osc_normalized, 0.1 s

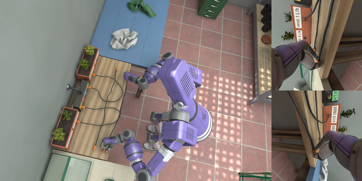R 441 -296 13, 17 -75 -64, 98 18 5, 3, tips 15 33 124, 16 58 125, 7 44 71, -10 40 62. L 469 329 12, 17 75 -64, -98 19 -5, 4, tips 14 -32 124, 16 -58 125, 6 -44 71, -10 -41 62. Base. Camera 417 487 1541, -4 -39 -92, -97 -21 13

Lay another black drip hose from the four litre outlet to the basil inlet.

[0.000, 0.000, 0.000, 0.000, 0.000, 0.000, 1.00, 0.000, 0.000, 0.000, 0.000, 0.000, 0.000, 0.000, 0.001, -0.013, 0.000, 0.000, -0.014, 0.000, 0.000, 0.000, 0.000, 0.000, 0.000, 1.00, 0.000, 0.000, 0.000, 0.000, 0.000, 0.000, 0.000, -0.001, -0.007, 0.000, 0.000, -0.014, 0.000, 0.000, 0.000]
